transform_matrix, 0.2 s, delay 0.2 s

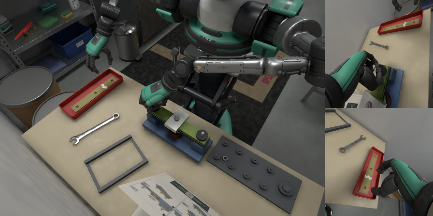R 402 -338 953, -1 1 -100, 98 -20 -1, 54, tips 15 12 125, 24 81 125, 7 81 125, -10 40 66, -22 39 60. L 445 -22 953, -1 1 -100, -67 75 1, 4, tips 17 -32 107, 18 -60 109, 6 -44 63, -10 -42 57, -21 -41 52. Base. Camera 772 282 1542, -46 -38 -80, -60 80 -3
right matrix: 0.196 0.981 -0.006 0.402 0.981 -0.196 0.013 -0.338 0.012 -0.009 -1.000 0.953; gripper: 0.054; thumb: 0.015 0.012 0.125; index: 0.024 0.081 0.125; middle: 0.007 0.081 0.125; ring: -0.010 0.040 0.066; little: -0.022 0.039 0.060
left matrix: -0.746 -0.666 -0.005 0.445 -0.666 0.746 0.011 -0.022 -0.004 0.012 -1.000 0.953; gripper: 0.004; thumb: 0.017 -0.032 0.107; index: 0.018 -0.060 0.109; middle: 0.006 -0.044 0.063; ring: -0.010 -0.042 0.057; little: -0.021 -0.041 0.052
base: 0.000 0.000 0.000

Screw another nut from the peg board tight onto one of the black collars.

right matrix: 0.196 0.981 -0.005 0.402 0.981 -0.196 0.013 -0.339 0.012 -0.008 -1.000 0.953; thumb: 0.015 0.013 0.125; index: 0.023 0.081 0.125; ring: -0.010 0.040 0.065; little: -0.021 0.039 0.059
left matrix: -0.996 -0.093 -0.003 0.445 -0.093 0.996 0.010 -0.025 0.002 0.010 -1.000 0.953; gripper: 0.000; thumb: 0.021 -0.055 0.093; index: 0.023 -0.038 0.094; middle: 0.006 -0.045 0.063; ring: -0.010 -0.043 0.056; little: -0.021 -0.041 0.051
